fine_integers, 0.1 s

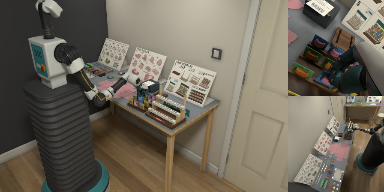R 525 -285 900, 5 13 -99, 100 0 5, 0, tips 15 39 124, 24 51 126, 6 52 125, -10 41 60, -21 40 54. Base. Camera -750 -1426 1798, 67 58 -47, 66 -76 0
52474,-28454,90043,-21694,-21817,-2050,0,1491,3928,12395,2371,5136,12576,586,5247,12507,-975,4051,5990,-2123,3976,5441,0,0,0

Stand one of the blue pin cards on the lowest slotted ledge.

51863,-29272,90672,-21693,-21816,-2051,0,1591,4928,12095,2271,4636,12376,588,4849,12307,-983,4137,5860,-2123,4076,5241,-1,3,0
